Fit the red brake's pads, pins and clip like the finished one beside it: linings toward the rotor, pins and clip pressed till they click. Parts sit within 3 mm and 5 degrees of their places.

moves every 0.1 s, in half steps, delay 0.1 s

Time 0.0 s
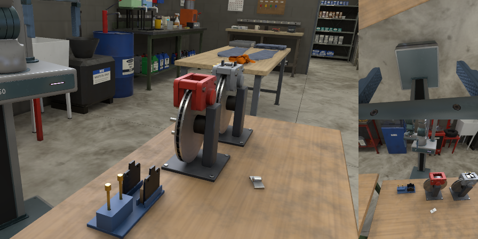C518 R421514458500600500438500422110e364419515

hold
B505500500
B518500500
B534500499
B547500499
B553500499
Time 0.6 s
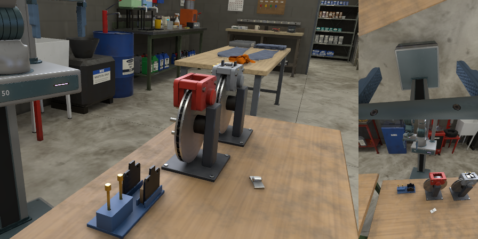C518 R428514452500600499438500422110e370419510

B552500499
B545500499
B532500499
B515500500
hold
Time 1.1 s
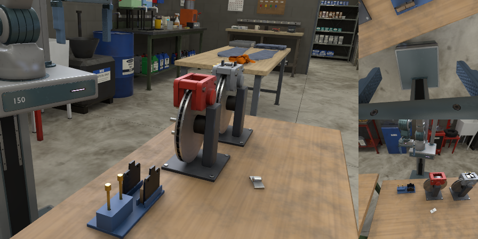C518 R447515437500600500437500422110e389419495

hold
hold
hold
hold
hold
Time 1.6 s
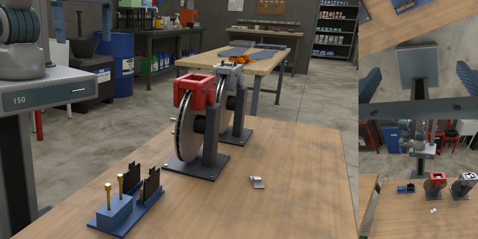C518 R446515438500600500437500422110e390419495

R508512498500502500460
R519528496500506500460
R534548495500518500460
R546564493500534500500
R559582490500554500500
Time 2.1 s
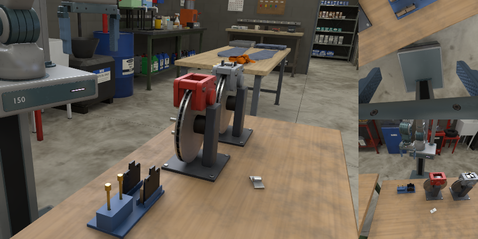C518 R451522437500600500430500428095e394420492

R567594488500568500460
R569600489500578500465
R571602488499580498500
R572602490499580498500
R568598490499578498500
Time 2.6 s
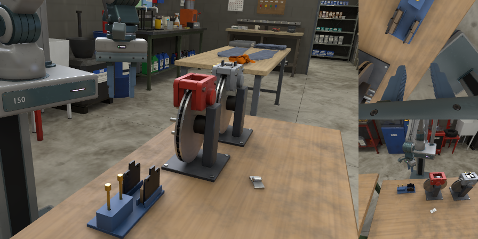C518 R469547434499600500401500485035e417431482

R559584490499568498500
R548566492499554498500
R533544493500538500500
R520528498500522500500
R508512498499510498500
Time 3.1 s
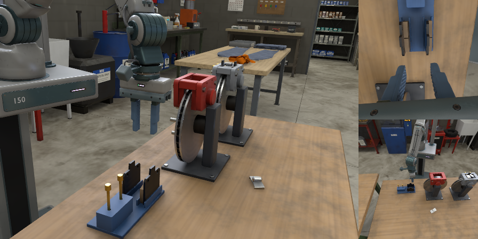C518 R482566432499600500406499535035e436447479

hold
hold
hold
R492512498
R483526494
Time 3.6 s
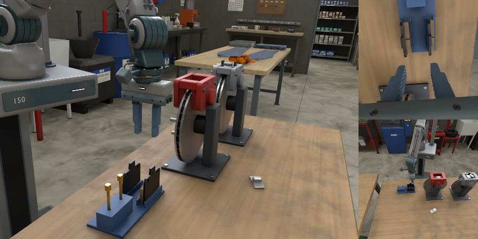C518 R482567432500600500407500537035e437448479

R471546489501502502500
R463558484
R468564488498502501500
R477560492
R489548497
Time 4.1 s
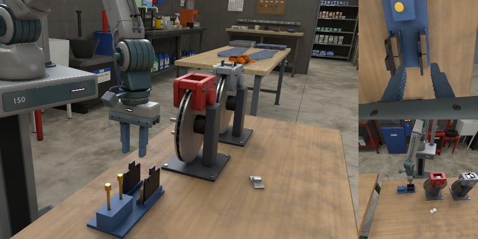C518 R474580429499600500408500539035e439453473

R496534497
R500518500
R500508500
R500502500
hold
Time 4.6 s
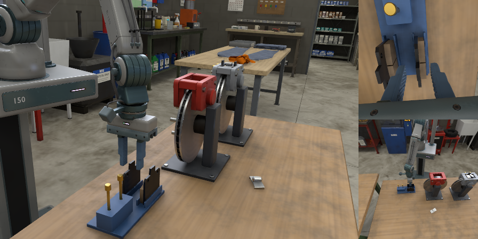C518 R474587428499600499408500539035e441457470

R500500500500500500465
hold
hold
hold
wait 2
R500482500
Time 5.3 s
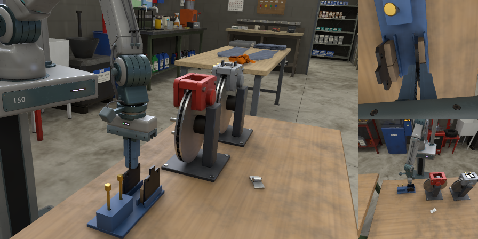C518 R474587428500600499408500539004e441458470

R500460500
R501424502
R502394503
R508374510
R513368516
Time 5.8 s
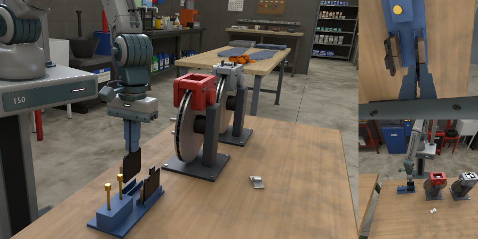C518 R474573429500600499408500539004e436449475

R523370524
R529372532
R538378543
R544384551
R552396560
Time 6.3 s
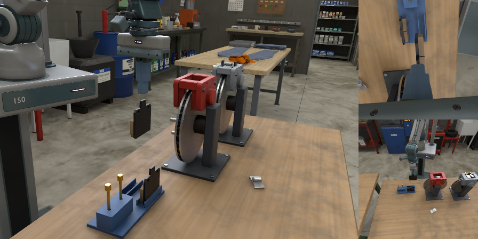C518 R480539436500600499408500539000e425435488

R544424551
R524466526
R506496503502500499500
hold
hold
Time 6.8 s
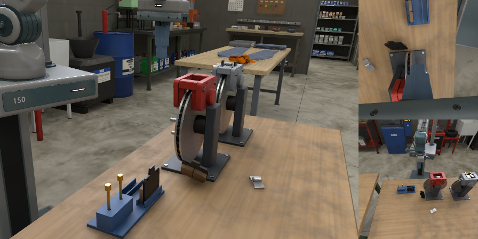C518 R489523445500600499408500539000e423432494

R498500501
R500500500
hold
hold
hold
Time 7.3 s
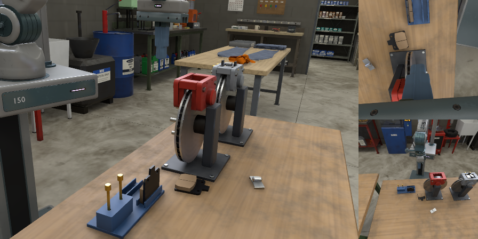C518 R489523445500600500408500539000e423432494

hold
R504514495500498500540
R513532490500494500540
R523556483504482503540
R531576478506468503540
